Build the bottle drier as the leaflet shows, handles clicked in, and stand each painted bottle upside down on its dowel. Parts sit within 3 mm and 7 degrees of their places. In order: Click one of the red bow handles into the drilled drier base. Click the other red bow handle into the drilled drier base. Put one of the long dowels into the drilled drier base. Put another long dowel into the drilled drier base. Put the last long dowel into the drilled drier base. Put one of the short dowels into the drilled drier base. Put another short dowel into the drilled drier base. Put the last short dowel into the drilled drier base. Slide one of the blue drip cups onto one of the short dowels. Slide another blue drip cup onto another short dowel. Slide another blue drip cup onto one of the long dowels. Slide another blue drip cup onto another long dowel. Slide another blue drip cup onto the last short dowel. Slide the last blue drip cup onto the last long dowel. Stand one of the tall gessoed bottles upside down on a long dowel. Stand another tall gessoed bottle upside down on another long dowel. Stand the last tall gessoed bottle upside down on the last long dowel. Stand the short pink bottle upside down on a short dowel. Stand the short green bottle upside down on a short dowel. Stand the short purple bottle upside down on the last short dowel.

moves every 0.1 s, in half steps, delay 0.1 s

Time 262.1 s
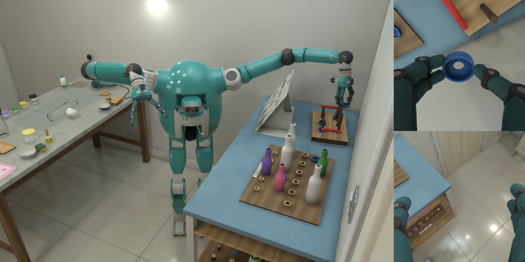C531 R447670568531564430409500459126t500425646i512574647m488574647e366647647 L691693647513597479585501553036t500527646i512475646m488474647e623650700

hold
hold
hold
hold
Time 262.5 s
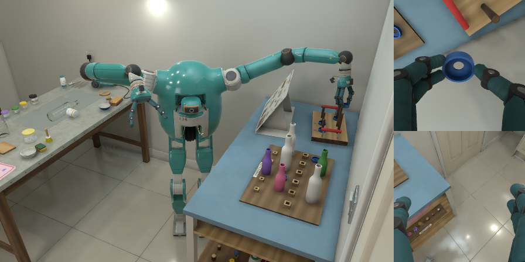C531 R445671566531564430409500459126t500425646i512574647m488574647e366647647 L690693645513597479585500553036t500527646i512475646m488474647e623650700

hold
hold
L507492516
L516486537
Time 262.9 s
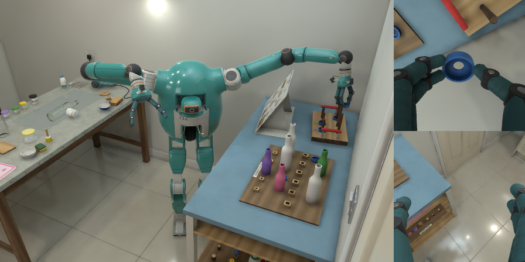C531 R446670566531564430409500459126t500425646i512574647m488574647e367647647 L690693646513597479585500553036t500527646i512475646m488474647e623650700

L523492554
L524502560
L523514556
L519524545
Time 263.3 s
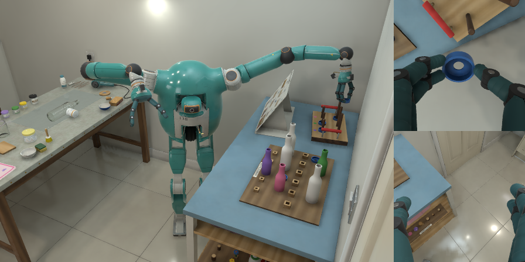C531 R446670567531564430409500459126t500425646i512574647m488574647e367647647 L695692657513597479585500553036t500527646i512475646m488474647e622649703

L512530529
L505526512t500493498i500504500
L502518504502500498500
L500508502
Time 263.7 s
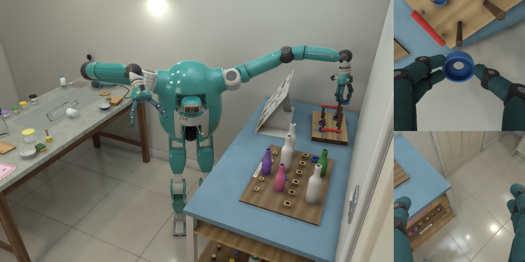C531 R446670567531564430409500459126t500425646i512574647m488574647e367647647 L698698663513597479585500553036t500527646i512474647m488473647e622648705

L500502502
hold
hold
L500518498502502504500
